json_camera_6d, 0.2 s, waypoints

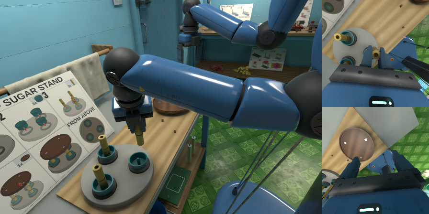R 136 -221 833, 5 84 53, 86 -31 41, 94. L -68 59 517, 2 61 79, 99 -13 8, 21. Base. Camera 477, -7 -85 -53
{"right": {"position": [0.136, -0.221, 0.833], "rotation": [-0.512, -0.436, 0.740, 0.858, -0.311, 0.409], "gripper": 0.094}, "left": {"position": [-0.068, 0.059, 0.517], "rotation": [-0.154, -0.781, 0.606, 0.988, -0.135, 0.077], "gripper": 0.021}, "base": [0.000, 0.000, 0.000]}

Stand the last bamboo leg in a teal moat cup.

{"right": {"position": [0.136, -0.221, 0.833], "rotation": [-0.512, -0.436, 0.740, 0.858, -0.312, 0.409], "gripper": 0.094}, "left": {"position": [-0.076, 0.082, 0.502], "rotation": [-0.154, -0.777, 0.611, 0.988, -0.134, 0.078], "gripper": 0.012}, "base": [0.000, 0.000, 0.000]}
